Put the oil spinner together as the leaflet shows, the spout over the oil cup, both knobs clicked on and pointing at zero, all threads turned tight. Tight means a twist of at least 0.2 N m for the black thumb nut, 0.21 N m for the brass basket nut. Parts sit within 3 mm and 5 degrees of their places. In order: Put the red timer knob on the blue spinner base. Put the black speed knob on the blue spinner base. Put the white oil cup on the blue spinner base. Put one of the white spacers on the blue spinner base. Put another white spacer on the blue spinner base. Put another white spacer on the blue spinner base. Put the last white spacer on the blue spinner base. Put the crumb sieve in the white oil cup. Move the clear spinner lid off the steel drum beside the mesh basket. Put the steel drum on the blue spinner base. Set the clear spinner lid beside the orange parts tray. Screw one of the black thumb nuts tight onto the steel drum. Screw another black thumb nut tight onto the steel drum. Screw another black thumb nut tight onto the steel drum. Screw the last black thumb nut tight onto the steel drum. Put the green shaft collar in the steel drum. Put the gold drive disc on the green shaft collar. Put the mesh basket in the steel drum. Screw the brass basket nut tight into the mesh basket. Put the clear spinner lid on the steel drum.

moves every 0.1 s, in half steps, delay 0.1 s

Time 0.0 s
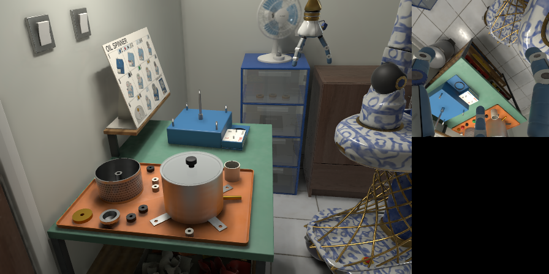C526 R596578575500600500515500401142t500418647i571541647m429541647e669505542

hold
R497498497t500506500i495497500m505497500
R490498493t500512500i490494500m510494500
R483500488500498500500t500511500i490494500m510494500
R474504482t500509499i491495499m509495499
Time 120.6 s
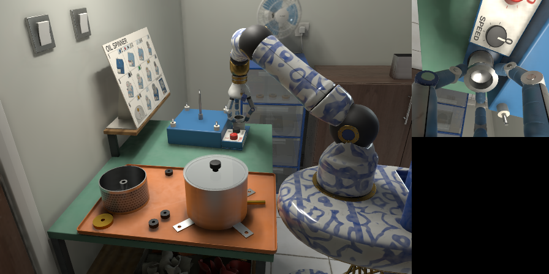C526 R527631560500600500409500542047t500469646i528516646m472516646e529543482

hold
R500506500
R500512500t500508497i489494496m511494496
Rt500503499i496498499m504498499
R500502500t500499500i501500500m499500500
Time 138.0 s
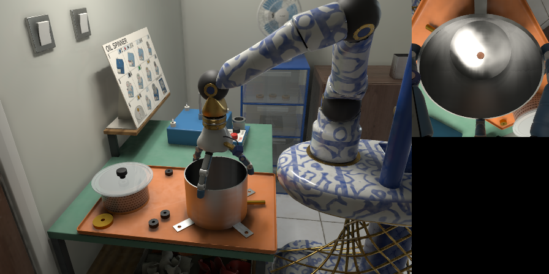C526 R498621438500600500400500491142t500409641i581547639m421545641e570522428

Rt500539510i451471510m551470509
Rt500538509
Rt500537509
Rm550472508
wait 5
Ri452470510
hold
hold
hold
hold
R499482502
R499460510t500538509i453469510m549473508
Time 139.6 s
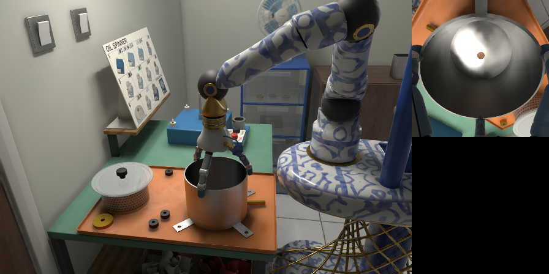C526 R498621439500600500400500491142t500410641i581546639m422545641e571522428

R496432532
R495412557500502500500e513470540
R491408581e507470546
R491416596500502500500e499472550
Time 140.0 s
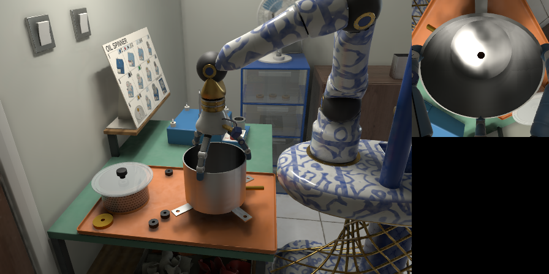C526 R498607447500600500400500492142t500410641i582546639m423545641e573516436

R489426608
R488432613502504501500
R489438616
R488444618501504498500e470492541
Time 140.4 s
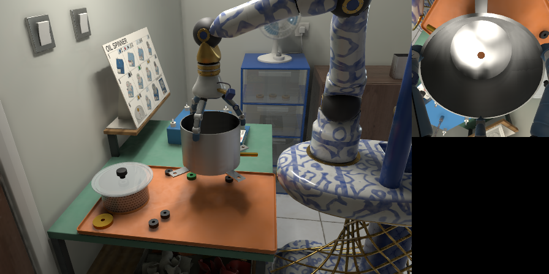C526 R496592469500600500400500493142t500410641i582546639m423545641e571511448

R488448620t501538509m547472508e461498536
R488450620502504501500e459502537
R490452620502504501500e455506538
R489454622e447510542
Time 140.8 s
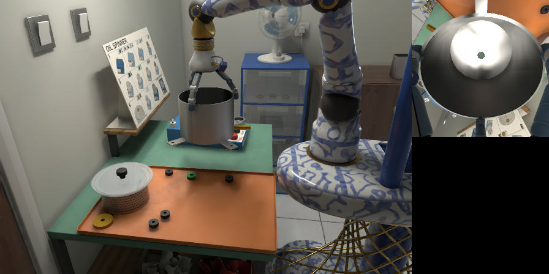C526 R493582495500600499400500496142t500410641i582546639m423545641e562511456

R487458622500502500500e440514546
R489460622502504501500e438520552
R489460622502504501500t501538509i452470510m547472508e437524560
R489462622502504501500t501538509e436530570
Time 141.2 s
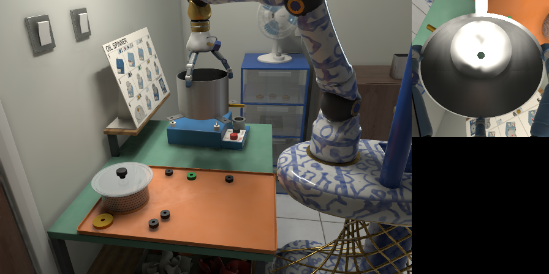C526 R491573520501600499400501497142t500410641i581546639m423545641e549516467

R488464624t501538509e438536583
R490470625501504503500t501539509
R490478620t501539509
R491486610501504503500t502539509i452469510
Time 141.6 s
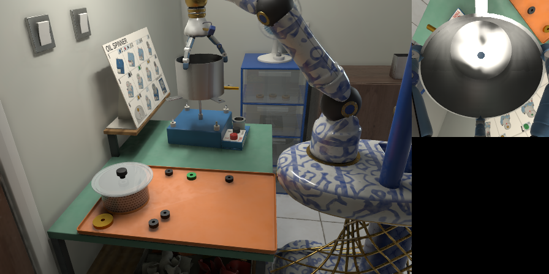C526 R489567546501600499400501500142t500410641i581546639m423545641e537524488

R494504580t502539509
R497516549t502539509m546473509
R498512520t502539509
Rt502539509
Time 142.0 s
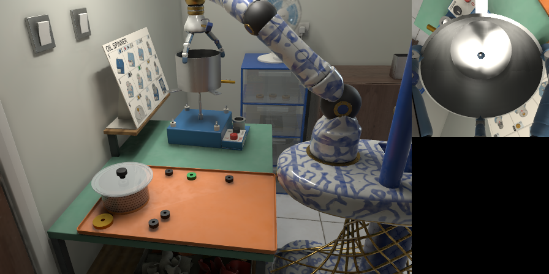C526 R488568562500600500400500501142t500410641i581546639m422545641e534530500

Rt502539509
R501494498500500500500t502539509
Rt502539509
Rt502539509
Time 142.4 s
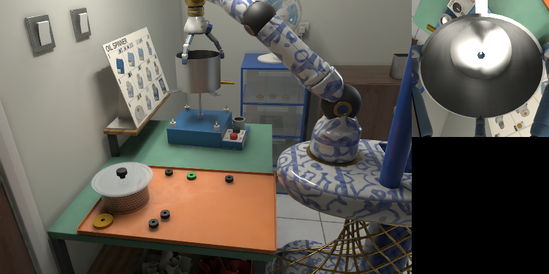C526 R488569562500600500400500501142t500410641i581546639m422545641e534530500

R503500499t502539509m545473509
R500512500t502539509
R498526499t502539509
R500540500t502539509
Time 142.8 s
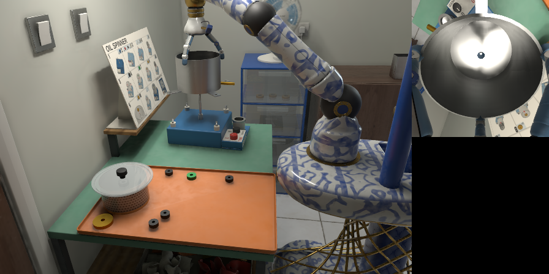C526 R487571562500600500400500501142t500410641i581546639m422545641e534530498

R502548501t502539509i451469510e488504477
R502550501t502539509
R500550500t502539509m544473509
R501548498t502539509
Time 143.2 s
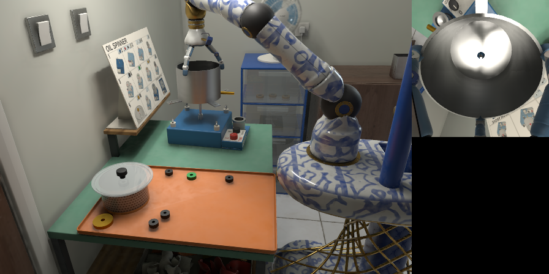C526 R487582562500600500400500501142t500410641i581546639m422545641e531531495

R501546498t502539509
R501538498t502539509m544474509
R502526501t502539509
R502510501t502539509
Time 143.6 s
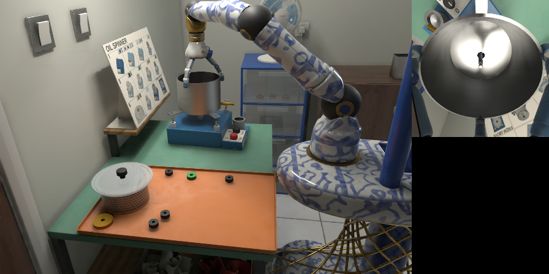C526 R487592562500600500400500501142t500410641i581546639m422545641e530532493

Rt502539509
R501496498t502540509
Rt502540509m543474509
Rt502540509
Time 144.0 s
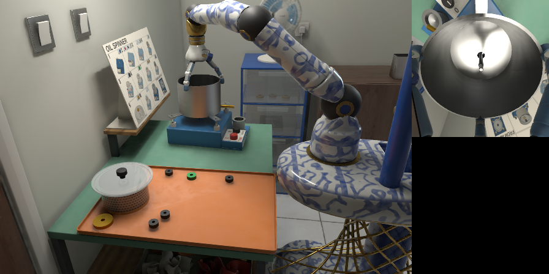C526 R487593562500600500400500501142t500410641i581546639m422545641e530532493

R503498499500502500500t502540509
R503500499t502540509
R503508499t502540509
R500516500t502540509
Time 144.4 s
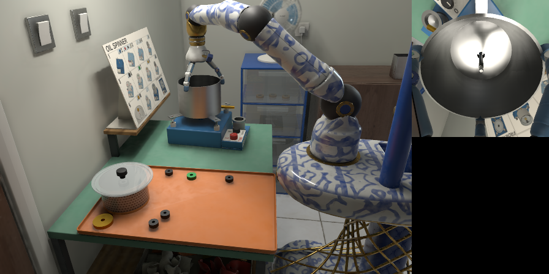C526 R488595562500600500400500502142t500410641i581546639m422545641e530532492

R500512500t502540509
Rt502540509
Rt502540509m542475509
Rt502540509
Rt503540509
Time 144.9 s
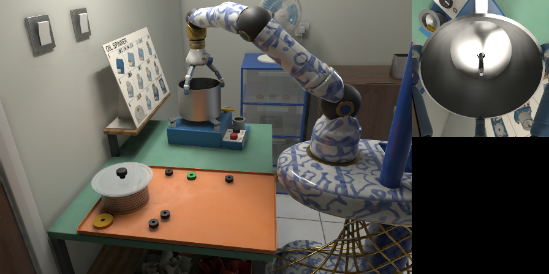C526 R488597562500600500400500501142t500410641i581546639m422545641e529532492

Rt503540509
Rt503540509
R502496501t503540509
Rt503540509
Rt503540508i451468509m541475509
R500494500t503540508
Rt503540508
R500498500t503540508
R502504501t503540509
R501506498t503540509
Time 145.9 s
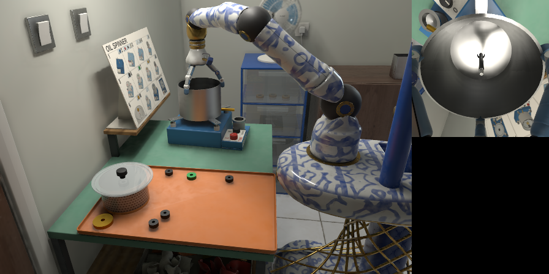C526 R488597562500600500400500501142t500410641i581546639m422545641e529533492

R499504496500496500500t503540509
R501502496t503540509
R504500499500502500500t503540509m541476509
R505498504500506500500t503540509
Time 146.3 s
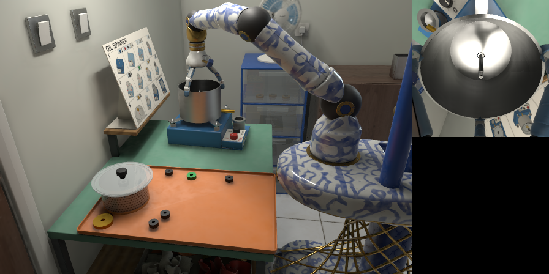C526 R488599561500600500400500501142t500410641i580546639m421545640e529533492

R503498505500508500500t503540509
R503496505t503540509e494508500
R499498504500500500500t503540509
R497498503500496500500t503540508
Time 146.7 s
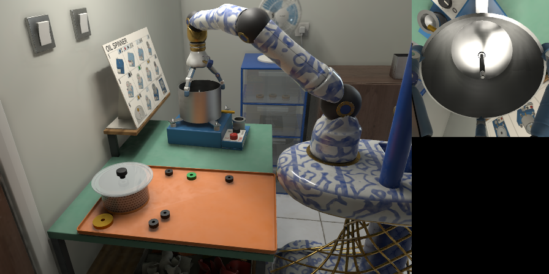C526 R488599562500600499400500502142t500411641i582546638m423545641e528534492

R496496501502494501500t503540508m539475509
R497498497t503540509
R497498495502500501500t503540509
R501498496500504500500t503540509m540477510
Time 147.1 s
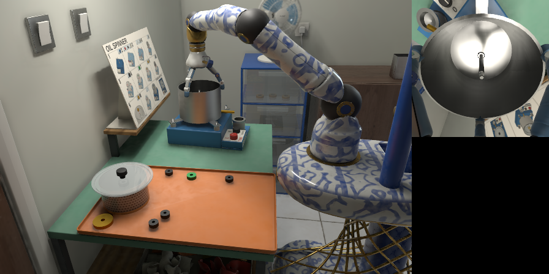C526 R488599562500600500400500501142t500410641i581546638m422545640e528534492

R503498499500508500500t503540509
R504498499t503540509
R504498501499500502500t503540509
R503498503499498502500t503540509i450469510
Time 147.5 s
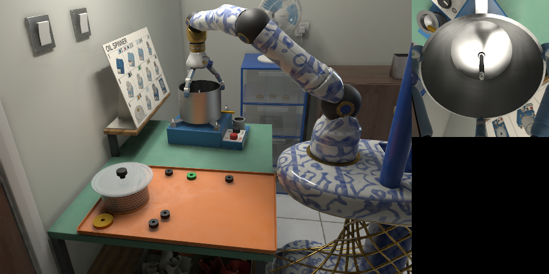C526 R488600562500600500400500502142t500411641i581546638m422545640e528533491

R501500503t503540509i450468510m539476510
R497504501t502520507i475484510m519488508
R497500501t500499500i500500501m500500501
Rt500499500i501500500m500501500
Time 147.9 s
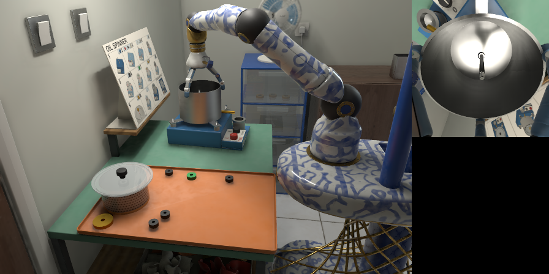C526 R488600562500600500400500501142t500409640i582547638m421546640e528534492

Rt500500499i501501499m499501499
Rt500500499i500500499m499500499
Rt500499498i501501499m499501498
Rt500489491i509506494m491505493
Rt500486489i512508491m488506492
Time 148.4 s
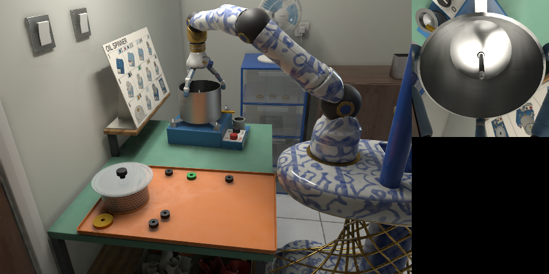C526 R488600562500600500400500502142t500404636i587550635m418548637e529533492

Rt500491494i508505494m491505495
Ri501501499m497501499
Rt500501502i497499502m501499501
Ri496498503
Rt500501501
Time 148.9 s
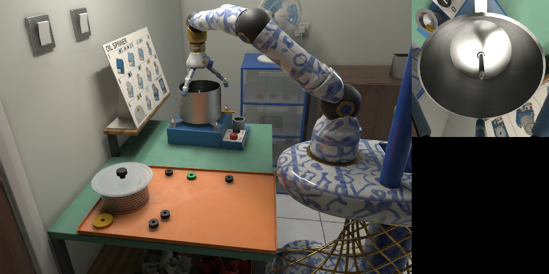C526 R488600562500600500400500502142t500396631i592553631m410552633e528533492

R500488500
R500468500
R502452501
R502446501
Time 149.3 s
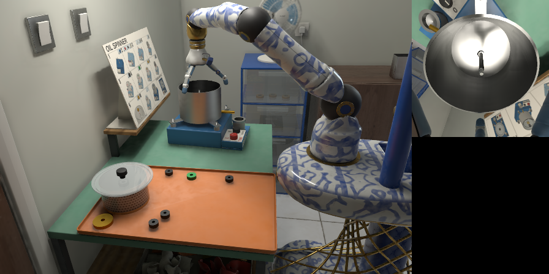C526 R488594562500600500400500502142t500396631i591552632m410552633e530532492

R500458500
R500480500
hold
R500500500
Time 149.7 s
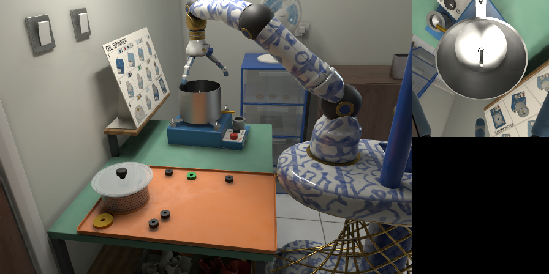C526 R488589562500600500400500502142t500396631i591552632m410552633e531531493

hold
Rt500501501i498499501m501500500
Rt500506505i494496505m505497504
Rt500514511i488493510m512494510
Rt500518513i484491512m516491512
Rt500516510i486492510m514492510
hold
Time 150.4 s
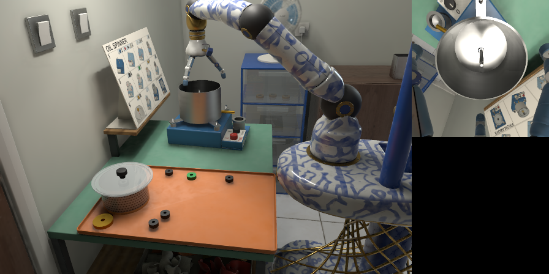C526 R488589562500600500400500502142t500412644i578545643m422545643e531531493

hold
Ri498499501m502499501
hold
R497496495t500505500i494497500m506497500
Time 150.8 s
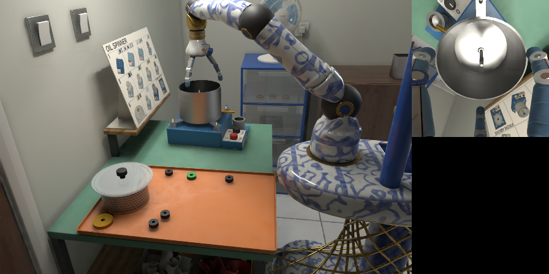C526 R488589562500600500400500502142t500419647i571541647m429541647e531531493

R495490488t500511500i490494500m510494500
R489488476t500511500i490494500m510494500
R480492462t500509499i491495499m509495499
R472498447t500506500i491495500m509494500e494498465
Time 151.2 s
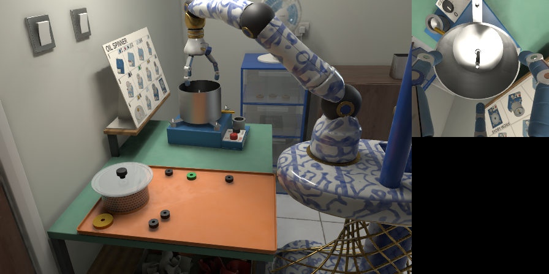C526 R485587557500600500400500502121t500431647i559534647m441534647e531530490

R468504435t500505500i490494500m510494500e495498456
R464508428t500506500i490494500m510494500e497498455
R463510425499500502500t500507500i490494500m510494500e499498456
R463512425t500508500i490494500m510494500e499498456
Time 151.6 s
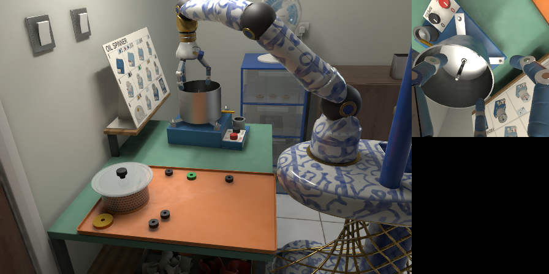C526 R478588543499600500400499502098t500439647i548527647m452527647e531529481

R463512425t500508500i490494500m510494500e499500458
R463514425t500508500i490494500m510494500e498504460
R463516425497500501500t500508500i490494500m510494500e497506461
R463518425t500509500i489494500m511494500e497506463
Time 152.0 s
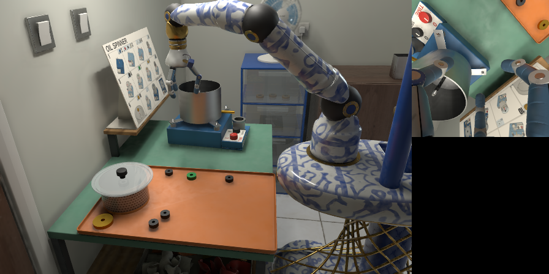C526 R470591527499600500400499502073t500449647i536521647m464520647e530530472

R464518426t500510500i489494500m511494500e497508463
R463518425t500512500i495497500m505497500e496512465
R463518425499500502500t500512500i495497500m505497500e496512467
R463518425t500513500e496514467
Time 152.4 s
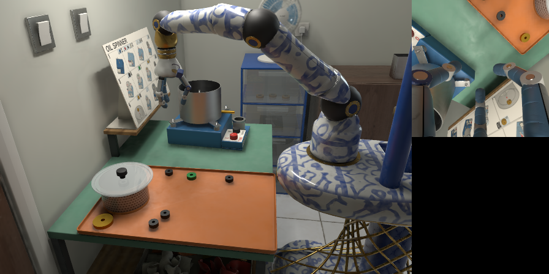C526 R461595511498600500400498502050t500462647i527515647m473515647e529532464

R463518425t500504499i493496498m507496498e492518470
R463518425t500513495i481489491m519489491e492520472
R464518426499500502500t500502500i499500500m501500500e492520472
R464518426t500509498i493496497m507496497
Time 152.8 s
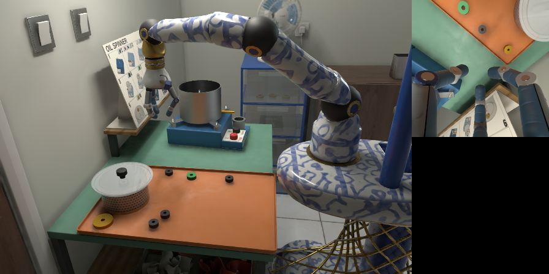C526 R453599495498600500400498502023t500474644i514508642m486508642e527537458

R464520426t500497502i510506504m490506504
R463520425497498501500
R462520427
R464520428499500504500
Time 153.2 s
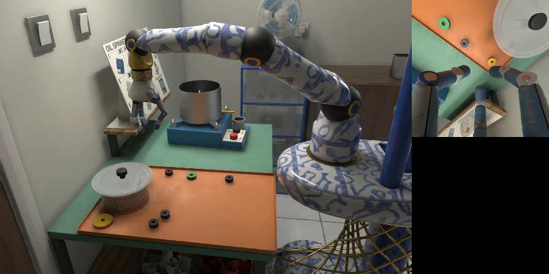C526 R445603480497600499400497501038t500472646i523513646m477513646e524542454

R464522428
R464522426
R464522428
R466520433
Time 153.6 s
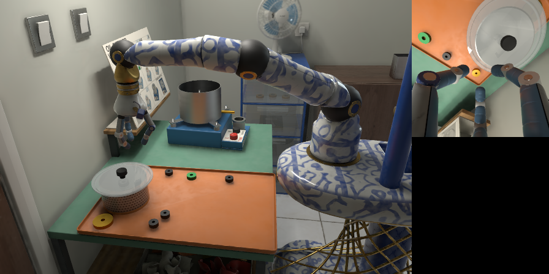C526 R437608464496600500400496502040t500472646i524514646m476514646e520550452

R470520442
R476520455497500503500
R483518467
R490510480
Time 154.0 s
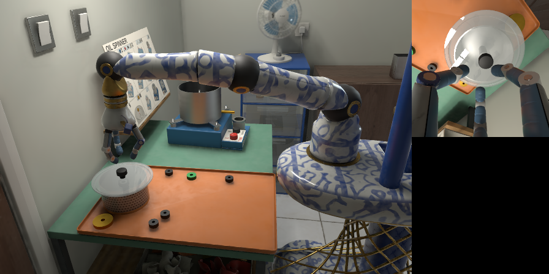C526 R432612454495600499400495502040t500472646i524514646m476514646e516558454

hold
hold
hold
R500500500
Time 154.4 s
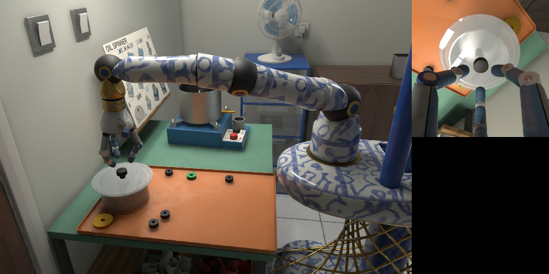C526 R431613453495600499400495502040t500472646i524514646m476514646e516559454

R499506497501500503500
R499516496502500507500e510492468
R501528496502500507500
R501536496502500507500
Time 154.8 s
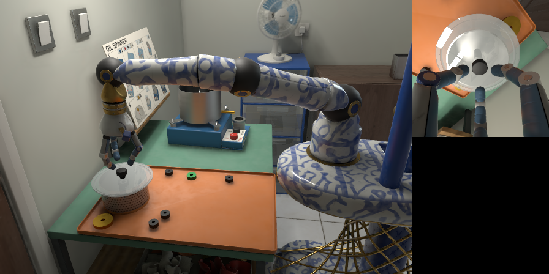C526 R431616452492600499400492502040t500472646i524514646m476514646e518558449

R501536498t500504500i496498500m504498500
R500528500
R499518502t500504500i496498500m504498500
Rt500504500i496498500m504498500
